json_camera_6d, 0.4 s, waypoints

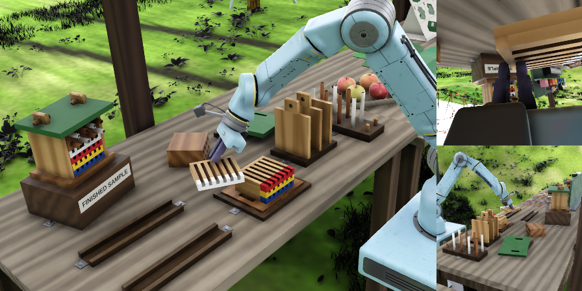R -9 24 1315, -50 82 28, 25 44 -86, 9. Base. Camera 771, -8 -88 -47
{"arm": {"position": [-0.009, 0.024, 1.315], "rotation": [0.832, 0.361, 0.421, 0.247, 0.440, -0.864], "gripper": 0.009}, "base": [0.000, 0.000, 0.000]}

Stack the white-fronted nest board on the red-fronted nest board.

{"arm": {"position": [0.061, 0.014, 1.322], "rotation": [0.742, 0.258, 0.618, 0.518, 0.365, -0.774], "gripper": 0.000}, "base": [0.000, -0.001, 0.000]}
